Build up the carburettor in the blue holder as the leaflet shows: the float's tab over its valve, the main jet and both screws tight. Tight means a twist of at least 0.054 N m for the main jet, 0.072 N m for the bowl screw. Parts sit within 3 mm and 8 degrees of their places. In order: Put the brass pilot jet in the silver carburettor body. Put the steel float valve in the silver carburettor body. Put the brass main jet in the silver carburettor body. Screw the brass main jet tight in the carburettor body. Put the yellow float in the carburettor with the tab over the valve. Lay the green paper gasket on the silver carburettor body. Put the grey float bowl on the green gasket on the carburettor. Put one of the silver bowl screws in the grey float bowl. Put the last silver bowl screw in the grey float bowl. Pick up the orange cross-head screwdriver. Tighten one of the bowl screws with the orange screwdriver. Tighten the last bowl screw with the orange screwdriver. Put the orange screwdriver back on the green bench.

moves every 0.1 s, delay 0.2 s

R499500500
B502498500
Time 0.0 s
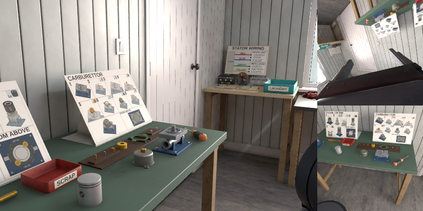C512 R621520403451519585413499450110e585456334

B507491500
B514482500
B520474500
B526466500
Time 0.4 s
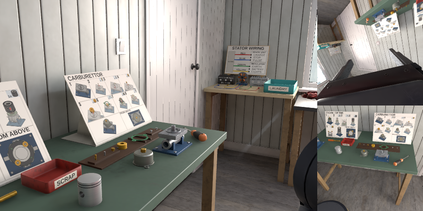C512 R621520406451519585413499450110e585456336

B531460500
B534455500
B537451500
B540448500
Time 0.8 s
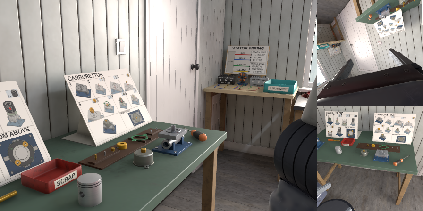C512 R621520426451519585413499450110e586456353

B541448500
B539449500
B537451500
B534455500
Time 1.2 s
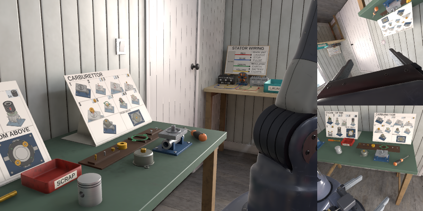C512 R622520455451519585413499450110e587456382

B530461500
B525467500
B520474500
B514483500
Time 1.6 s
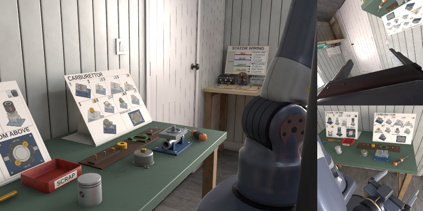C512 R623520478451519585413499450110e588456406

B506492500
hold
hold
hold
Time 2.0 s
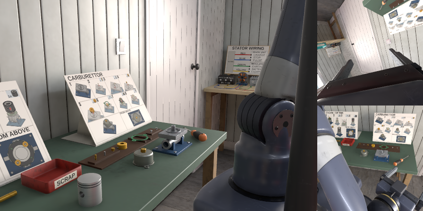C512 R623520486451519585413499450110e588456417

hold
R492490502499497499460
R481480504497494497460
R462480509495490494460
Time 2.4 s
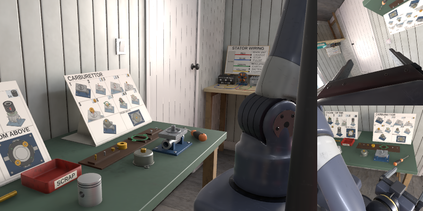C512 R623520486451519585413499450110e588456417

R447484513493485492460
R439491513492482490460
R438496512493480488460
R437499509494478486460
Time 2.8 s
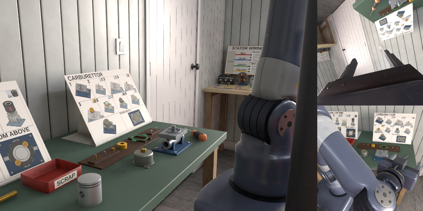C512 R605512490438532572424502435078e576454414

R437500504494476485460
R436500497495474483461
R437500491497472482500
R439500485499470482500
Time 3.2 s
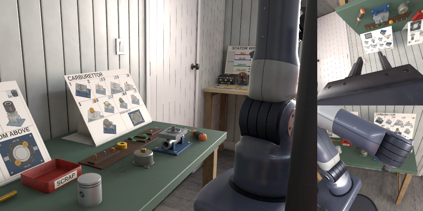C512 R578511493428553545452508413042e566453409

R441500480501469481500
R443503477503468481500
R446507477505467482500
R449513480507467483500
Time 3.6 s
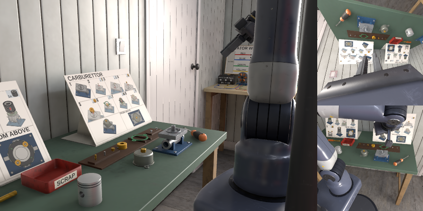C512 R551512486433574512499515401017e563454401

R450518483508467484500
R451522485510467486500
R452525488511467487500
R453527489512467488500
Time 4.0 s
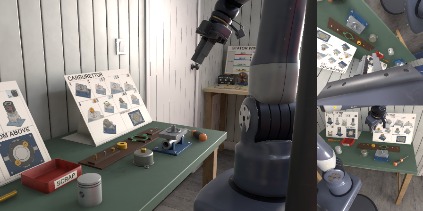C512 R528518478454589492550519416017e568454399

R454529490513466490500
R454531491514466491500
R454533493514466492500
R455534493514466494500
